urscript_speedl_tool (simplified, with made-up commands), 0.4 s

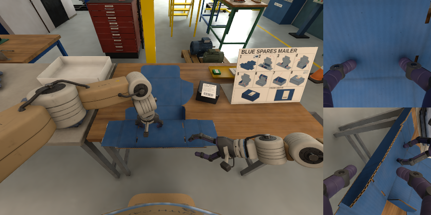R 134 498 224, -76 58 29, -43 -79 44, 58, tips 0 -38 146, 0 36 146. L -57 547 357, 0 97 26, -100 0 0, 62, tips 0 40 146, 0 -39 146. Base. Head 0 49. Camera 566, 0 75 66, 100 0 0

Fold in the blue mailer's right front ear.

right: speedl(in_tool([-0.108, 0.053, -0.004, 0.28, 0.26, 0.28]), a=5)
right: rq_move(138)
right: set_thumb([0.000, 0.000, 0.000])
right: set_index([0.000, 0.000, 0.000])
left: speedl(in_tool([-0.001, 0.000, 0.001, 0.00, 0.00, 0.00]), a=5)
left: rq_move(106)
left: set_thumb([0.000, 0.000, 0.000])
left: set_index([0.000, -0.005, 0.000])
set_base([0.000, 0.000, 0.000])
set_head([0.00, 0.00])
